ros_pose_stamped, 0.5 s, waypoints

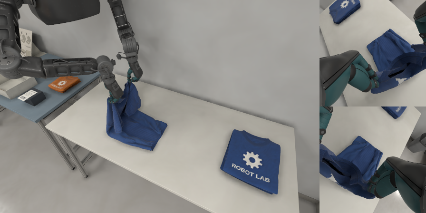R 394 -48 1101, -50 -18 -84, 79 30 -54, 0, tips 17 41 123, 22 51 126, 3 46 125, -12 46 122. L 339 117 1113, -49 -19 -85, -79 -30 53, 0, tips 16 -37 125, 22 -49 125, 4 -47 125, -13 -47 122. Base. Camera 1124 -366 1745, -53 49 -69, 68 73 0
right_pose: {position: {x: 0.3942, y: -0.0482, z: 1.1007}, orientation: {x: -0.545, y: -0.791, z: 0.228, w: 0.161}}
right_gripper: {position: 0.0000}
right_thumb: {thumb_x: 0.0167, thumb_y: 0.0415, thumb_z: 0.1231}
right_index: {index_x: 0.0217, index_y: 0.0513, index_z: 0.1260}
right_middle: {middle_x: 0.0034, middle_y: 0.0457, middle_z: 0.1248}
right_ring: {ring_x: -0.0123, ring_y: 0.0465, ring_z: 0.1219}
left_pose: {position: {x: 0.3391, y: 0.1174, z: 1.1130}, orientation: {x: 0.791, y: -0.547, z: -0.156, w: 0.227}}
left_gripper: {position: 0.0000}
left_thumb: {thumb_x: 0.0163, thumb_y: -0.0368, thumb_z: 0.1247}
left_index: {index_x: 0.0218, index_y: -0.0492, index_z: 0.1253}
left_middle: {middle_x: 0.0038, middle_y: -0.0474, middle_z: 0.1252}
left_ring: {ring_x: -0.0127, ring_y: -0.0468, ring_z: 0.1219}
base: {forward: 0.0000, left: 0.0000, turn_left: 0.000}

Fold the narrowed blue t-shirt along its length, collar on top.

right_pose: {position: {x: 0.4210, y: -0.0314, z: 1.0791}, orientation: {x: -0.541, y: -0.784, z: 0.251, w: 0.175}}
right_thumb: {thumb_x: 0.0204, thumb_y: 0.0738, thumb_z: 0.1050}
right_index: {index_x: 0.0182, index_y: 0.0259, index_z: 0.1128}
right_middle: {middle_x: 0.0052, middle_y: 0.0353, middle_z: 0.1183}
right_ring: {ring_x: -0.0123, ring_y: 0.0466, ring_z: 0.1219}
left_pose: {position: {x: 0.3707, y: 0.1262, z: 1.0910}, orientation: {x: 0.784, y: -0.543, z: -0.170, w: 0.249}}
left_thumb: {thumb_x: 0.0198, thumb_y: -0.0750, thumb_z: 0.1044}
left_index: {index_x: 0.0175, index_y: -0.0254, index_z: 0.1133}
left_middle: {middle_x: 0.0052, middle_y: -0.0365, middle_z: 0.1189}
left_ring: {ring_x: -0.0127, ring_y: -0.0473, ring_z: 0.1219}
base: {forward: 0.0001, left: -0.0001, turn_left: 0.000}
